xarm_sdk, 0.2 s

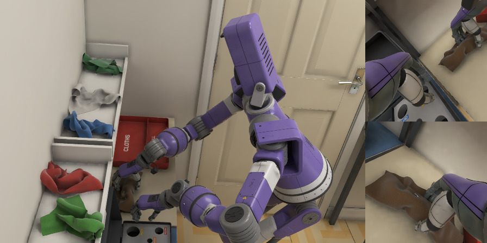R 560 3 21, 0 0 -100, 100 5 0, 60, tips 15 9 125, 21 84 126, 4 84 126, -12 85 121. L 479 205 82, 13 -3 -99, -96 23 -14, 27, tips 15 -26 124, 21 -68 125, 4 -68 125, -13 -68 122. Base. Camera 472 1266 1305, -7 -80 -59, -100 1 9
right.set_servo_cartesian([559.9, 3.5, 20.8, 179.9, -0.1, 92.6])
right.set_gripper_position(532)
right.move_thumb(14.6, 9.3, 124.6)
right.move_index(20.7, 84.5, 126.0)
right.move_middle(3.8, 84.3, 125.5)
right.move_ring(-12.3, 85.1, 121.4)
left.set_servo_cartesian([478.9, 204.6, 82.4, -172.1, 0.0, -103.3])
left.set_gripper_position(242)
left.move_thumb(15.4, -25.7, 123.8)
left.move_index(20.7, -68.1, 124.9)
left.move_middle(4.0, -68.0, 125.2)
left.move_ring(-12.7, -68.4, 121.9)
base.move(0.0, 0.0, 0.0)

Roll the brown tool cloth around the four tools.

right.set_servo_cartesian([560.1, 2.5, 35.8, 179.9, 0.0, 92.6])
right.move_thumb(14.7, 10.3, 124.3)
right.move_index(20.7, 84.7, 125.9)
right.move_middle(3.8, 84.5, 125.6)
right.move_ring(-12.2, 85.3, 121.4)
left.set_gripper_position(250)
left.move_thumb(15.3, -25.5, 123.8)
left.move_index(20.4, -68.3, 124.6)
left.move_middle(3.8, -68.0, 125.1)
left.move_ring(-12.7, -68.0, 121.8)
base.move(0.0, 0.1, 0.0)
